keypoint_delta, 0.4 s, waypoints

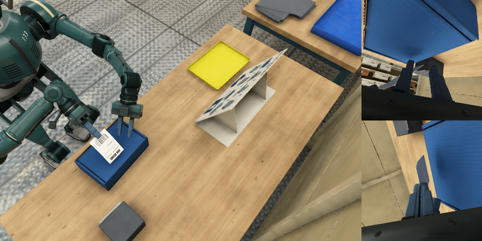R -285 904 485, 66 58 -48, -46 82 35, 0. L -194 951 522, -14 70 -70, 98 1 -19, 28. Base. Camera 1873, 2 85 52, 100 -3 0

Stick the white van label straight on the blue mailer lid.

R507529492503497499498504502 B500500500
